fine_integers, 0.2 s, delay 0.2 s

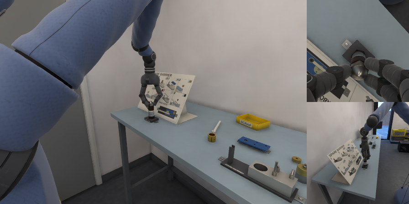R 740 130 114, 0 -1 -100, -58 81 0, 20, tips 0 -21 176, 15 20 178, -15 21 178. Base. Camera 141 -574 389, 63 72 -28, 74 -67 -3
74041,12997,11424,9584,-29861,83,1966,0,-2136,17609,1517,2019,17756,-1517,2141,17765,0,0,0

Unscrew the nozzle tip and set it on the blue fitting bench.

74070,13138,11524,21164,-23130,-54,488,0,-171,16816,1517,630,17258,-1517,651,17259,7,-2,-2
